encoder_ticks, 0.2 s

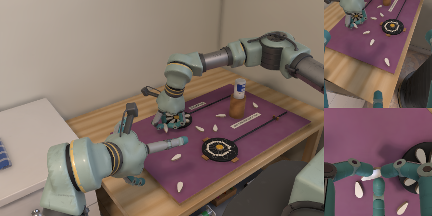R joints 100 23 -105 82 -117 83 -55, 627 -111 854, 27 4 -96, 3 -100 -3, 14, tips 0 -16 133, 12 6 132, -13 9 133. L joints 47 48 -15 132 -109 91 -93, 417 128 1015, 29 -83 -48, -78 -49 39, 142, tips 0 82 147, 71 -41 147, -71 -41 147. Torso joints 249. Base. Camera 12 445 1430, 64 -57 -52, -68 -73 -3
3181,2314,858,2983,722,2998,1420,14,0,-16,133,12,6,132,-13,9,133,2586,2594,1878,3549,805,3080,985,142,0,82,147,71,-41,147,-71,-41,147,249,0,0,2048

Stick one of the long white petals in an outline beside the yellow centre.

3227,2427,816,3255,619,2950,1416,0,0,-12,130,10,5,131,-9,2,129,2586,2594,1878,3549,805,3080,985,142,0,82,147,71,-41,147,-71,-41,147,249,0,0,2048
